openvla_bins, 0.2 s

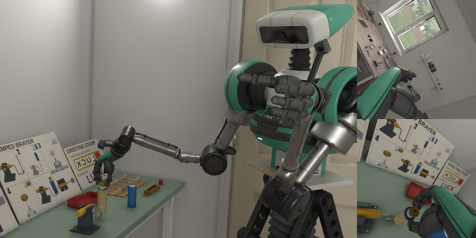R -287 241 1707, -7 99 12, -74 -13 66, 32, tips 15 23 124, 24 70 125, 6 70 125, -10 40 66, -22 40 59. L 137 -56 737, -90 -14 -41, -36 -29 89, 96, tips 15 12 123, 21 -106 124, 4 -106 125, -13 -107 122, -28 -104 102. Base. Camera 658, 5 -99 -15

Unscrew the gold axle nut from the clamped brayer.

127 127 128 124 208 139 86 128 128 128 128 128 128 128 128 128 128 128 128 128 127 128 128 128 128 128 128 128 255 128 128 128 128 128 128 128 128 128 128 128 128 128 128 128 128 128 128
